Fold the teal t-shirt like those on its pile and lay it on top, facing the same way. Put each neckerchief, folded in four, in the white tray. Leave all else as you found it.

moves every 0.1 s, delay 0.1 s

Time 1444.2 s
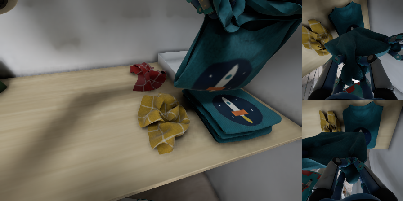C542 R561500310487598484583502444007t500493621i504500627m500514626r486500624e610422265 L528500306549586490571467562007t500512619i510500619m500491624r492500624e439488302 E505542

hold
hold
hold
hold
Re493491498
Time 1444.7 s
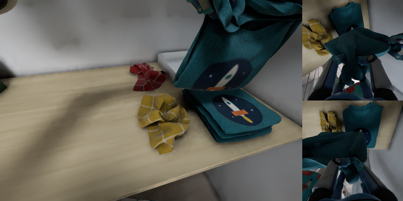C542 R561500310487598484583502444007t500493621i504500627m500514626r486500624e610422265 L528500306549586490571467562007t500512619i510500619m500491624r492500624e439488302 E505542

R499498499e485483497
Re482480497
Re481481497 L499498499
Re479482497
Re478483497
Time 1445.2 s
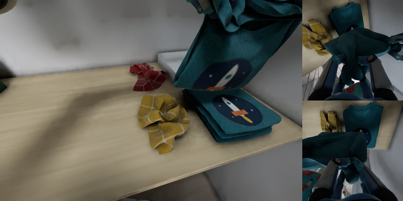C542 R561499310487598484582502443007t500493621i504500627m500514626r486500624e603414264 L528500307549586490571467562007t500512619i510500619m500491624r492500624e439488302 E505542

Re479485498
hold
hold
hold
hold
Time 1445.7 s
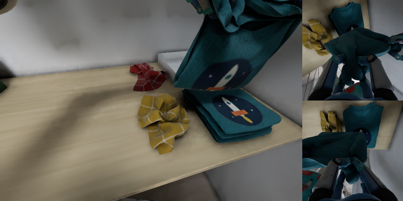C542 R561499310487598484582502443007t500493621i504500627m500514626r486500624e595408263 L528500307549586490571467562007t500512619i510500619m500491624r492500624e439488302 E505542

hold
R503499498 L502499498499500499500
R506500497499499499500 L506499497498499499500
R509500496498499499500e507505501 L510500495498499499500
R511500496497499498500e510507501 L512500494497499499500
R514501495496499498500e512508501 L514501493496498499500
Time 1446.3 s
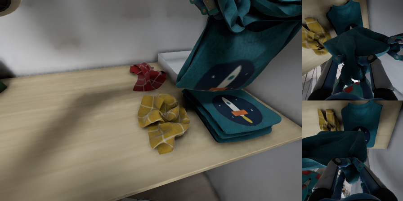C542 R563500310488598482583500444007t500493621i504500627m500514626r486500624e597409263 L531500306550586488570468563007t500512619i510500619m500491624r492500624e441488302 E505542

R515501495496499498500e514510501 L515501492496498499500
R516501495496499498500e515511500 L515501492496498498500
R516501494496498497500e514511500 L516501492496498498500
R515501494496498497500e514511500 L516501493496498499500
R515501494496499497500e514511500 L515501492496498499500
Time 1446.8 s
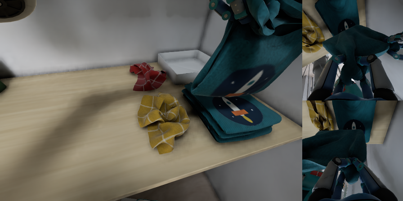C542 R571501307492596475584493446007t500494621i504500627m500514626r486500624e604414263 L539501302553583483567471568007t500512619i510500619m500491624r492500624e447489300 E505542

R516501495496499498500e513511500 L515502492496498498500
R515501495496498498500e512511500 L515502492496499498500
R514501495496499497500e510510500 L514501493497499499500
R512501495497499498500e508508500 L513500493497498499500
R510500496498499498500e507506499 L510500495497498499500
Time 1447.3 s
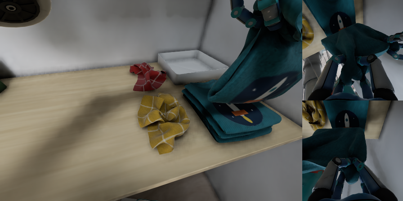C542 R580502304497594467585485449007t500494621i504500627m500514626r486500624e611420263 L547503298555581479565475571007t500512619i510500619m500491624r492500624e454490298 E505542

R507500497e505505500 L506500496498499499500
R503499498499500499500e503503500
hold
L500498499
hold
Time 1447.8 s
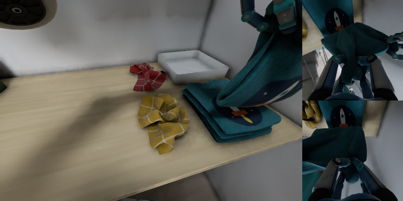C542 R583503303500594465585482450007t500494621i504500627m500514626r486500624e614423263 L550503297556579477564476573007t500512619i510500619m500491624r492500624e456491297 E505542

hold
hold
hold
hold
hold
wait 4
